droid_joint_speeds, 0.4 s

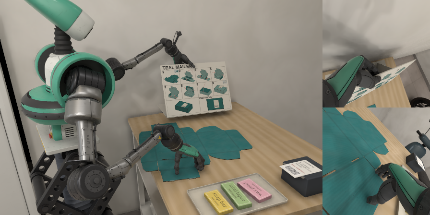R joints -21 34 -1 129 13 -67 30, 367 -274 16, -1 0 -100, 99 -11 -1, 76, tips 15 0 125, 21 93 125, 4 91 125, -13 92 122, -27 91 109. L joints 74 14 -24 47 24 -72 103, 774 220 301, 57 -60 -56, -34 -79 51, 0, tips 16 -39 124, 21 -52 126, 4 -51 123, -12 -50 122, -27 -49 109. Torso joints 318. Base. Camera -168 -1026 624, 46 81 -35, 86 -51 -5

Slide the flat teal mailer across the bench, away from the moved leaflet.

[-0.17, 0.03, 0.11, 0.07, 0.04, 0.07, -0.01, 0.43, 0.005, 0.037, 0.001, -0.001, -0.014, 0.000, 0.000, -0.010, -0.001, 0.000, -0.015, 0.000, 0.001, -0.014, 0.005, 0.00, 0.00, 0.00, 0.01, 0.00, 0.00, 0.00, 1.00, 0.000, 0.000, 0.000, 0.000, 0.000, 0.000, 0.000, 0.000, 0.000, 0.000, 0.000, 0.000, 0.000, 0.000, 0.000, 0.000, 0.000, 0.000, 0.000]
